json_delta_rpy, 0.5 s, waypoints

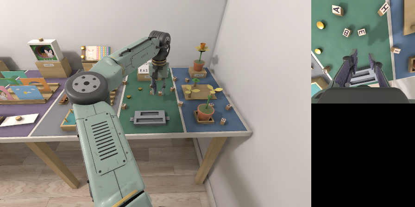R 838 71 77, 0 0 -100, -13 -99 0, 31. Base. Camera 239 11 513, 75 10 -66, 13 -99 0

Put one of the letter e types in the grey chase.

{"arm": {"position": {"x": 58.9, "y": -4.1, "z": -12.8}, "rotation": {"roll": 0.1, "pitch": 0.2, "yaw": 14.0}}}
